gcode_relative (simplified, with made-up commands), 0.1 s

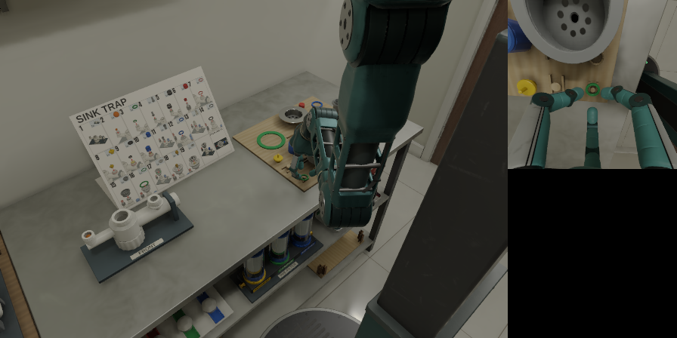R 361 -191 49, 0 1 -100, -92 40 0, 32, tips 0 -25 152, 21 12 152, -21 12 153. Base. Camera -164 406 783, 58 -45 -68, -62 -78 -2

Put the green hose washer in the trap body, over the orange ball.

G91 G1 X0.0 Y-0.6 Z-0.6 A0.0 B0.1 C-0.2 S32.3
